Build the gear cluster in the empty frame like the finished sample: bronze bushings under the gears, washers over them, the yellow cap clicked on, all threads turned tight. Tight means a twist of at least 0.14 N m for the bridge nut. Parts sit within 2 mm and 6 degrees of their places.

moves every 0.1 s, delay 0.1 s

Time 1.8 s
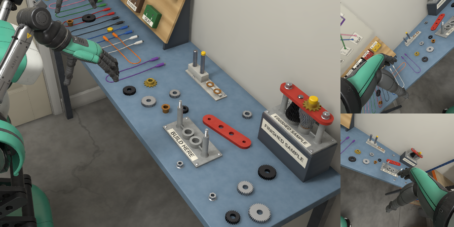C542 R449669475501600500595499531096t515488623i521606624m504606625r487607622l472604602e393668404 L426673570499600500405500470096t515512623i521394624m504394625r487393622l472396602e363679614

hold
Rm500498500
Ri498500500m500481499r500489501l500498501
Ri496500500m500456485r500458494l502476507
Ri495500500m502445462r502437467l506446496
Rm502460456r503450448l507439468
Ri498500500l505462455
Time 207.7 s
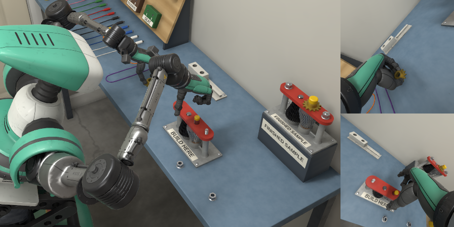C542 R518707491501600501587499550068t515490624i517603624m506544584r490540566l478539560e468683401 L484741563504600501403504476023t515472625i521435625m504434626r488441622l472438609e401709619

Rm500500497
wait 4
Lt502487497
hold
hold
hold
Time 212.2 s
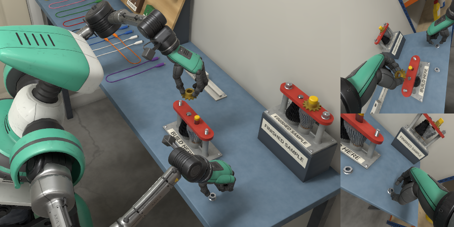C542 R530735437504600503584495553014t515526624i515566625m506543573r490540565l478539559e446720374 L515698494503600499404503528020t517471625i522435625m504435626r488442622l472439609e448683568

L508501483499504499500
L504502492
hold
L500499500
hold
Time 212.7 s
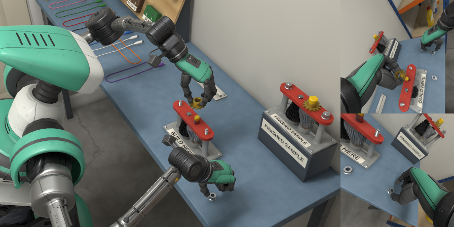C542 R530735437504600503584495553018t515523624i515570625m506544575r490540566l478540559e447720374 L519698486504600499406504534020t516471625i521435626m503435626r488442622l472439609e450684559

hold
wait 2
L500511501
L501522501
L501528501
L501525501e502508510
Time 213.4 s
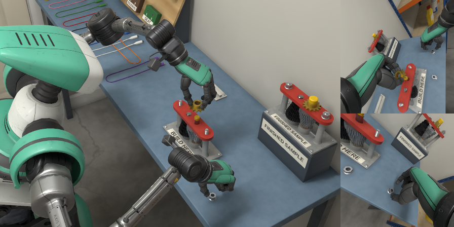C542 R530734437505600503584494553019t515523624i515570625m506544575r490540566l478540559e446720374 L520700486504600499406504534020t516471625i521435626m503435626r488442622l472439609e451686561

L500520501t498489497m501506498
L499513500
L499507500500500501500
hold
hold
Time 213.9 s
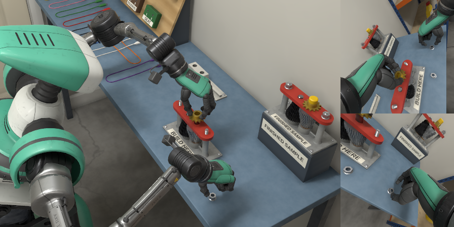C542 R530734437504600503584495553019t515523624i515570625m506544575r490540566l478540559e446719374 L520711486504600499406504534021t515471625i521436626m504435626r488442622l472439609e452689564

hold
L500504500
L500509500t500491498i500504499m501505499
L500511501t500493498m501504499
L500508501i500503499
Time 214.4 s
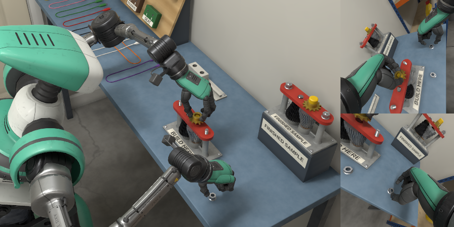C542 R530734437504600503584495553019t515523624i515570625m506544575r490540566l478540559e446719374 L520713486503600499406503534021t514471625i521435626m504435626r488442622l472439609e452690565

Lt500494498
hold
L499500500t500494499
Li499502499
Lt501495499
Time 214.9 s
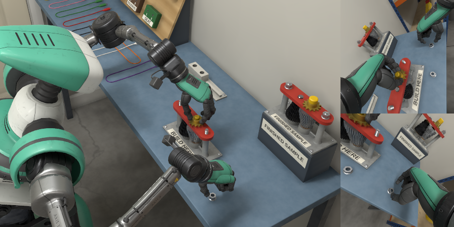C542 R530735437504600503584495553019t515523624i515570625m506544575r490540566l478540559e446720374 L520716486503600499406503534022t515472624i521435625m504435626r488442622l472439609e452691565

L500499500
Lt500496499i500502500m500503499
Lt499498500i500501500m500501500
Lt499500500i500499500m500499500r500499500l500499500
Lt499501500m500498500r500498500l500498500
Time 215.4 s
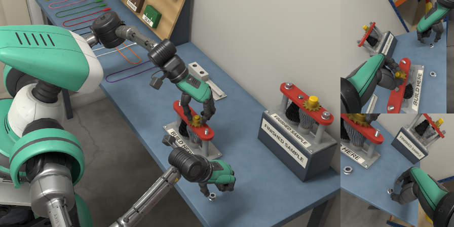C542 R530735437504600503584495553019t515523624i515570625m506544575r490540566l478540559e446720374 L520716486503600499406503534022t515472625i521435625m504435626r488442622l472439609e452691565

Lt500502500i500498500m500498500r500497500l500497500
Lt500503500i500497500m500497500r500497500l500497500
Lt500505500i500494500m500494500r500493500l500493500
Lt500506500i500494500m500494499r500487500l500490500
Lr500489500l501490500
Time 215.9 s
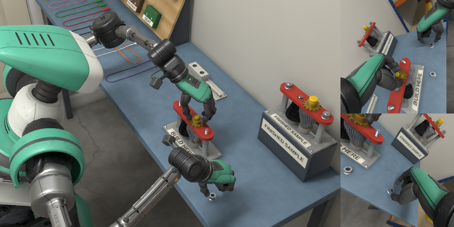C542 R530735437504600503584495553019t515523624i515570625m506544575r490540566l478540559e446719374 L520716486503600499406503534030t515476625i521431625m504430627r488437622l472435610e452691565

hold
hold
hold
L499497500t500500499
L500486500
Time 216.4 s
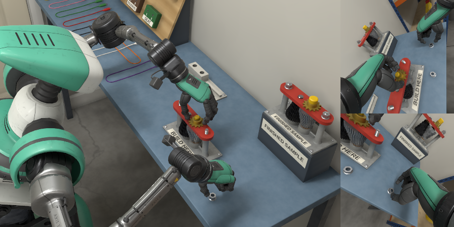C542 R530735437504600503584495553019t515523624i515570625m506544575r490540566l478540559e446720374 L520716486503600499406503534039t515480625i521427625m504426626r488426622l473425610e452691565

L498474503
L491472517500498499500m500501500e491487510
L483480534500495499500e485489529
L477490547500493500500e481495542
L475498551500492501500e479502546
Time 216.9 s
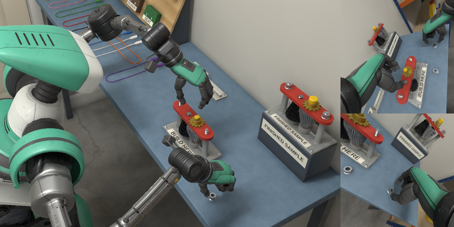C542 R530735437504600503584495553019t515523624i515570625m506544575r490540566l478540559e446719374 L516706495504600499405505530038t515480624i521427625m504427626r488426622l473425610e449686570

L475502552500492501500e476505547
L474503552500492500500e474507545
L473503553500493500500e470507543
L473505553501493501500
L474506553501492501500
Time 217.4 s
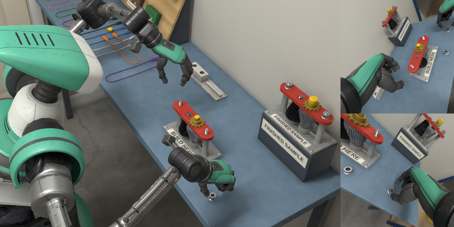C542 R530734437504600503584495553019t515523624i515570625m506544575r490540566l478540559e446720374 L503707521505600499402505517038t515480624i521427625m504427626r488426622l473425610e436689593

L475506552501492501500
L474505553500492501500e461513532
L474506553500492501500e459514529
L474506553500492501500e458516526
L474507552501493501500e457518523
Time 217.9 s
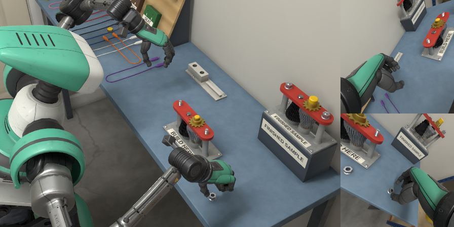C542 R530735437504600503584495553019t515523624i515570625m506544575r490540566l478540559e447720374 L490710548504600499400504503038t515480624i521427625m504427626r488426622l473425610e418695610

L474507552501493500500e455518519
L474507552501492500500e453519516
L475507552500492501500
L475507552500492501500
L475507552501493500500
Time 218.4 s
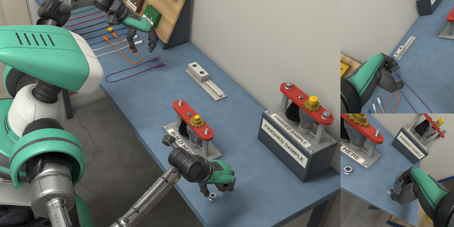C542 R530735437504600503584495553019t515523624i515570625m506544575r490540566l478540559e446720374 L477714574504600500401504489038t515480624i521427625m504427626r488426622l473425610e395705619

L474508552501493500500
L474509551501492501500
L474509551500492501500
L475509552500492500500
L475509552500492500500
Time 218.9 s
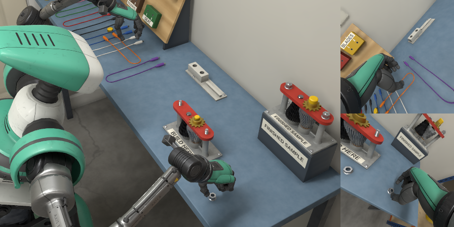C542 R530735437504600503584495553019t515523624i515570625m506544575r490540566l478540559e446720374 L464718600504600500403504476038t515480624i521427625m504427626r488426622l473425610e373715620

L474510551501493500500
L474511551501493500500e473514491
L475512551501492500500e477514490
L475513551500492500500e480512490
L475516550500493501500e481509490
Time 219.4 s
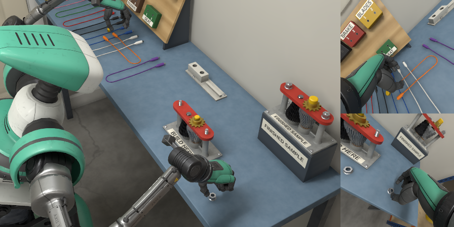C542 R530734437504600503584495553019t515523624i515570625m506544575r490540566l478540559e446720374 L451724626504600501407504464038t515480624i521427625m504427626r488426622l473425610e357723615

L476517548501493500500e484508491
L479517543501493500500
L482518536501494500500
L488518524
L493514513500498500500
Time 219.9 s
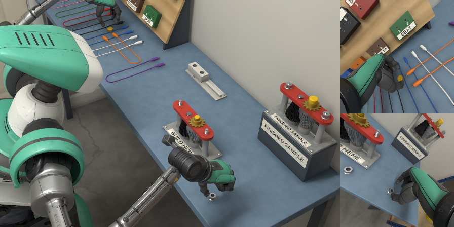C542 R530734437505600503584495553019t515523624i515570625m506544575r490540566l478540559e446720374 L441732646504600502411504454038t515480624i521427625m504427626r488426622l473425610e349726610

L497507505
L499502501
hold
hold
hold
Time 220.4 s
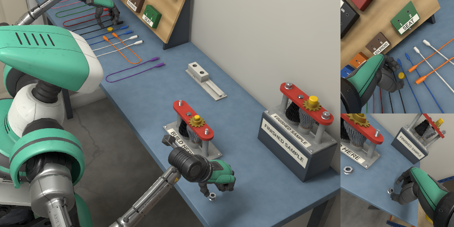C542 R530734437504600503584495553019t515523624i515570625m506544575r490540566l478540559e446720374 L439736650504600502412504453038t515480624i521427625m504427626r488426622l473425610e347727609

hold
L500500500
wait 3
L501501501500495500500
L501504502500490500500
L501509502500489500500
L501513501500492500500
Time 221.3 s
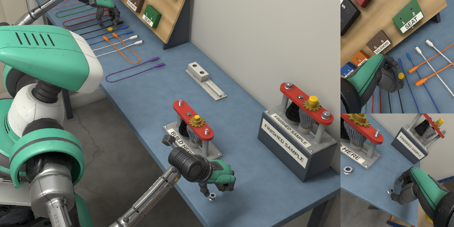C542 R530734437504600503584495553019t515523624i515570625m506544575r490540566l478540559e446720374 L440737650504600502416504445038t515480624i521427625m504427626r488426622l473425610e347727609

L501514500
L500512500
L499507500
hold
hold
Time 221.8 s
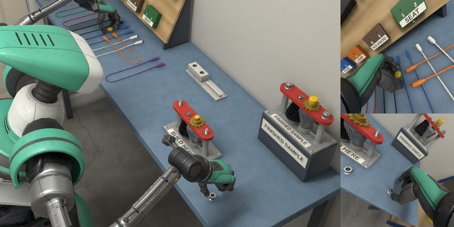C542 R530734437504600503584495553019t515523624i515570625m506544575r490540566l478540559e446720374 L440742651504600502419504441038t515480624i521427625m504427626r488426622l473425610e345727607

L500500500t500498501i500503500m500503500r500503500l500501500
L500499500t500493501i500508500m500509500r500509500l500507500
R500499500 Lt500489501i500512500m500513500r500513500l500511500
Lt500487500i500511500m500506500r500508500l500511500
Lt500494500i500506500m500505500r500506500l500505500
Lt501498499i500501500m500502499r500505500l500506500
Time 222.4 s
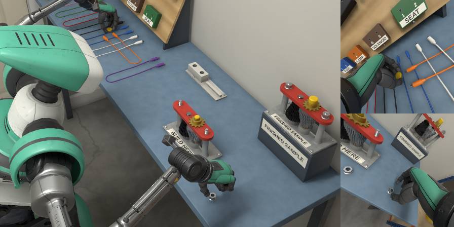C542 R530734437504600503584495553019t515523624i515570625m506544575r490540566l478540559e446720374 L440742651503600502419504441019t515471625i521438626m504437626r488438622l473436610e345727608

Lt501494497i500502498m500504498r500505500
Lt501491497i500503498m500504498
Lt500494498i500502499m500502499
Lm500503499
Lt500494499i499503500m500504499
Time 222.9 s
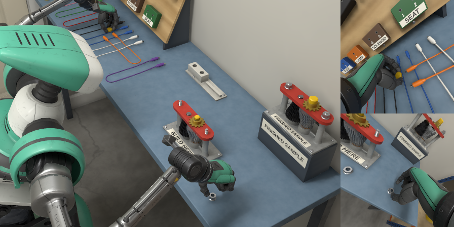C542 R530734437504600503584495553019t515523624i515570625m506544575r490540566l478540559e446720374 L440742651504600502419504441018t515470624i521438625m504438626r488443622l473441610e345727608

Lt500493498i499504499
Ll500501500
Lt500492498i500504499m501504498r500501500
hold
hold
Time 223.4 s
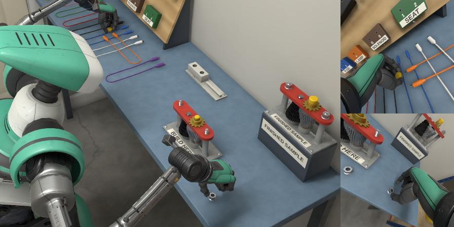C542 R530734437504600503584495553019t515523624i515570625m506544575r490540566l478540559e446720374 L440742651504600502419504441017t515470624i521439625m504438626r488444622l473442610e345727608

L502488495e506502504
L506476487500502500500
L513470474500505500500
L519473462500507500500
L522476454500508500500
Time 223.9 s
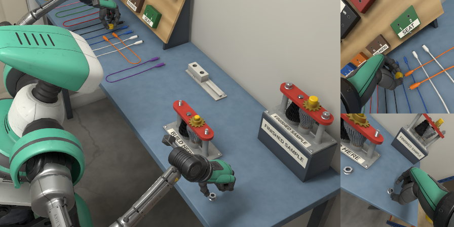C542 R530734437504600503584495553019t515523624i515570625m506544575r490540566l478540559e446720374 L442735646504600502417504444017t515471624i521439625m504438625r488444622l473442610e348726610

L523479452500509500500t499492499
L524482451500509500500t499491498i500504499m500505499
L524484451500509500500t499490498i500505499
L524485450499510500500t500489497i500505498m500506498
L524486450499510500500
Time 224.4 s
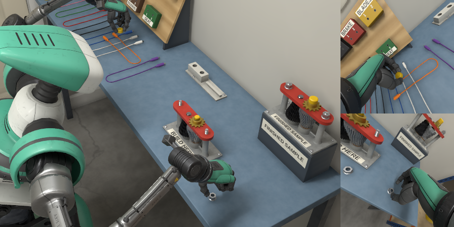C542 R530734437504600503584495553019t515523624i515570625m506544575r490540566l478540559e446720374 L455724619504600502409505458017t514470624i521439625m504438626r488444622l473442610e358721615

L524486450499509500500t501493498i500503499m500505498
L524487450500509500500
L524488450500510500500
L525488450500510500500t500492498i499503499e539483504
L525488450499509500500e539479501
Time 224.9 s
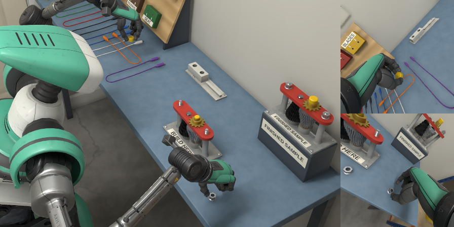C542 R530734437504600503584495553019t515523624i515570625m506544575r490540566l478540559e446720374 L468717594504600502404504474017t515470624i522439625m504438626r488444622l473442610e375715620

L524488449499509500500
L524490449499509500500
L525490449500510499500
L525490450500510499500
L524490450500510500500e542481486
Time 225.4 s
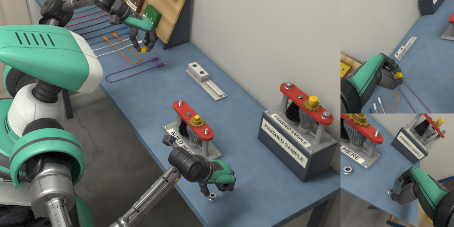C542 R530734437504600503584495553019t515523624i515570625m506544575r490540566l478540559e446719374 L480712568504600501401504490017t515470624i521439625m504438626r488444622l473442610e397704619

L524490450499509500500e541480482
L524491449499509499500t500491498i500504499m501505498e539482480
L524490449499509499500t499492498
L524492449500509499500t499491498
L525492450500510500500t500490497m500506497
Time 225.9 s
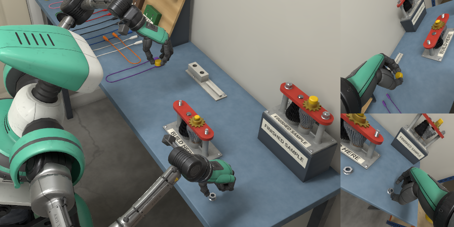C542 R530734437505600503584495553019t515523624i515570625m506544575r490540566l478540559e446719374 L493707543504600500400504506017t514470624i521439625m504438626r488444622l473442610e419695609

L525492449500510500500t500489497i500505498e534488469
L524492449499509499500e531487466
L524493449499509499500e529489464
L524493450499509499500
L524495450500510500500
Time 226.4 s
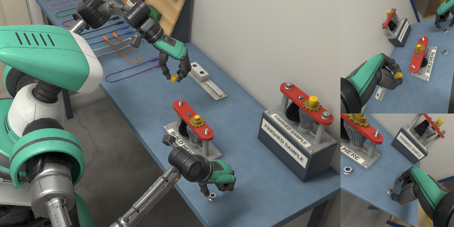C542 R530734437505600503584495553019t515523624i515570625m506544575r490540566l478540559e446719374 L506703517503600499403504523016t514470624i522440625m504438625r488444622l473442610e437688592

L525495449500510499500
L524496450500509499500e521496455
L522497455499508499500e516496458
L519498462499507499500
L513501473499505499500
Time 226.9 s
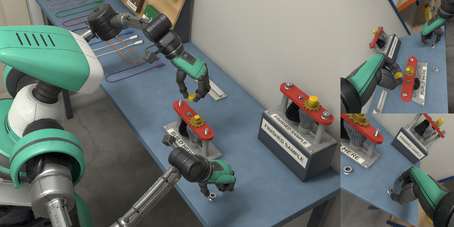C542 R530735437504600503584495553019t515523624i515570625m506544575r490540566l478540559e447720374 L517701494503600499407503537016t514470624i522440625m504438625r488444622l473442610e449686570

L508502483500503499500
L504502493t501491498i499503500
Lt501493498i499502500m500505498
hold
hold
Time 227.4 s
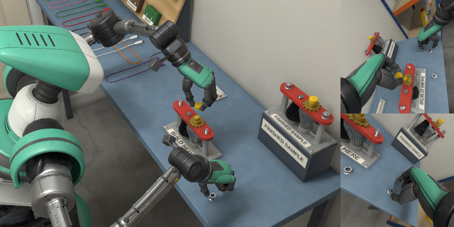C542 R530734437504600503584495553019t515523624i515570625m506544575r490540566l478540559e447720374 L521702486504600499409504542017t515471624i521439625m504438625r488444622l473442610e451687561

hold
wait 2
L499508501
L499517501499500500500
L499520501
L499517501
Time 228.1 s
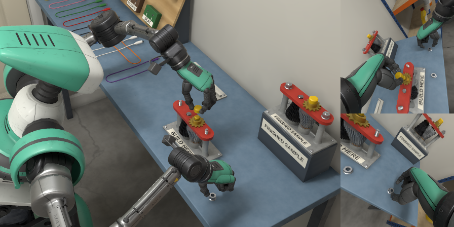C542 R530734437504600503584495553019t515523624i515570625m506544575r490540566l478540559e447720374 L521707486504600498409505542017t515471624i521439625m504438625r488444622l473442610e452688563

L499513500
L499510500t499493499
L500506500
hold
hold
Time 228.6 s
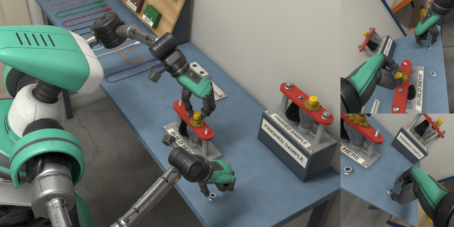C542 R530734437504600503584495553019t515523624i515570625m506544575r490540566l478540559e447720374 L520712486504600498409505542017t515471625i521439625m504438625r488444622l473442610e453691566

hold
L500497500
L500493500
L500493499
L499497498
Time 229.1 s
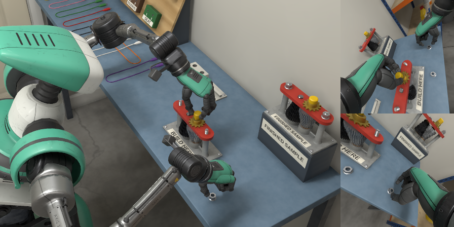C542 R530734437504600503584495553019t515523624i515570625m506544575r490540566l478540559e447720374 L521711486504600498409505542017t514471625i521439625m504438625r488444622l473442610e453691565

L500501498
L500503499
L500504500
L500504501e499500503
Le499498501
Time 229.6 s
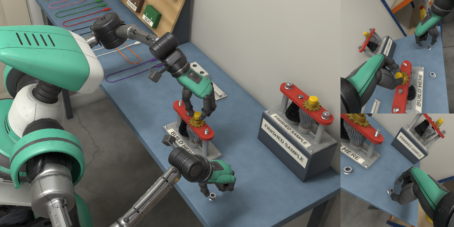C542 R530734437504600503584495553019t515523624i515570625m506544575r490540566l478540559e447720374 L521711486504600498409505542017t514471625i521439625m504438625r488444622l473442610e453691565

hold
hold
hold
L499499499
L499500499
